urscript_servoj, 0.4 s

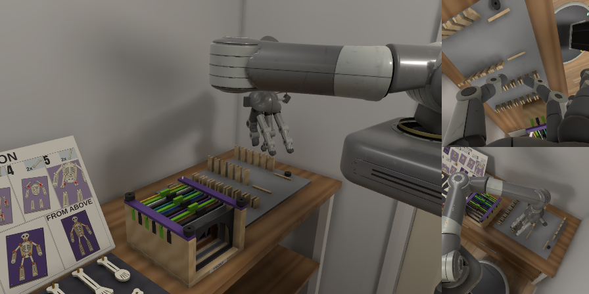R joints -46 89 -88 109 54 109 100, 566 -72 181, -3 2 -100, -95 30 3, 32, tips 0 -29 176, 30 124 157, 0 27 178, -30 124 157. Torso joints 883. Base. Camera -159 740 559, 70 -62 -35, -65 -76 4
servoj([-0.8088, 1.5618, -1.5394, 1.8949, 0.9399, 1.9053, 1.7449])
rq_move(201)
set_thumb([0.000, -0.029, 0.176])
set_index([0.030, 0.124, 0.157])
set_middle([0.000, 0.027, 0.178])
set_ring([-0.030, 0.124, 0.157])
set_torso([0.883])
set_base([0.000, 0.000, 0.0000])

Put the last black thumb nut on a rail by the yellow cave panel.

servoj([-0.5536, 1.5450, -1.5088, 1.7863, 0.9474, 1.8455, 1.5445])
set_thumb([0.000, -0.030, 0.175])
set_middle([0.000, 0.026, 0.178])
set_ring([-0.030, 0.125, 0.157])
set_torso([0.890])
set_base([0.000, 0.000, -0.0001])
